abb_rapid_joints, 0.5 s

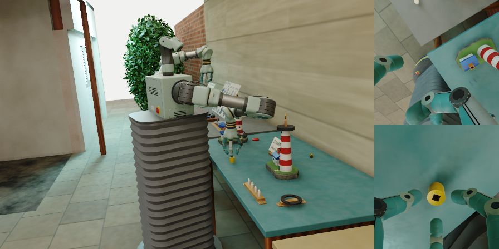R joints 75 37 -106 133 -145 96 77, 320 -141 57, 0 0 -100, -99 11 0, 44, tips 0 -30 147, 26 15 146, -26 15 146. L joints 133 56 -120 89 -109 120 -29, 474 402 386, -1 0 -100, 96 -28 -1, 77, tips 0 -27 107, 49 -28 147, -49 -28 146. Torso joints 413. Base. Camera -572 -1572 643, 39 89 -23, 91 -41 -7
T_ROB_R: MoveAbsJ [75.5,37.3,-106.1,133.5,-145.3,96.4,77.3], vmax, fine, tool0;
T_ROB_R: g_MoveTo 43.8;
T_ROB_R: Set_thumb [0.0,-30.1,146.6];
T_ROB_R: Set_index [25.5,14.9,146.4];
T_ROB_R: Set_middle [-26.1,14.8,146.5];
T_ROB_L: MoveAbsJ [132.9,56.3,-120.3,89.3,-108.5,120.0,-29.1], vmax, fine, tool0;
T_ROB_L: g_MoveTo 76.7;
T_ROB_L: Set_thumb [0.0,-26.5,106.7];
T_ROB_L: Set_index [48.7,-27.5,146.7];
T_ROB_L: Set_middle [-48.9,-28.2,146.4];
Set_torso [413.4];
Set_base [0.0,0.0,0.0];

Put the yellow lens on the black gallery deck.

T_ROB_R: MoveAbsJ [71.9,37.1,-107.7,130.5,-148.5,94.0,76.9], vmax, fine, tool0;
T_ROB_R: g_MoveTo 44.0;
T_ROB_R: Set_thumb [0.0,-30.4,146.6];
T_ROB_R: Set_index [25.5,15.1,146.9];
T_ROB_R: Set_middle [-26.3,14.8,146.8];
T_ROB_L: g_MoveTo 76.5;
T_ROB_L: Set_thumb [0.0,-26.6,104.2];
T_ROB_L: Set_index [48.6,-27.5,146.6];
T_ROB_L: Set_middle [-48.8,-28.2,146.3];
Set_base [0.1,0.1,0.0];
